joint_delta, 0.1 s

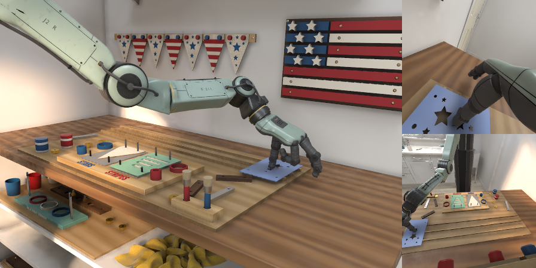R joints -3 43 48 -40 -67 82, 842 -80 43, 24 -3 -97, 38 -92 12, 115, tips 21 -14 147, 31 124 150, 8 125 150, -13 49 79. Torso joints 641. Base. Camera 159 -825 380, 45 86 -24, 89 -45 2

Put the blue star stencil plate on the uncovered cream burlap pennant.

R502476540501489486499t497501500i500502500m500500500r500500500 B500500500
